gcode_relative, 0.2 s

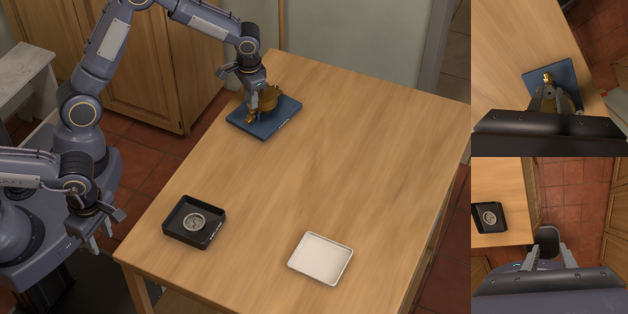R 364 -129 238, 0 0 -100, 0 -100 0, 40. L 395 526 100, 0 0 -100, -79 61 0, 26. Base. Camera 1070 -698 1408, -35 57 -74, 89 46 -6

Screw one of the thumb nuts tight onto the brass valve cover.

T2 G91 G1 X0.1 Y0.0 Z0.0 A-0.1 B0.3 C-15.9 S35.8
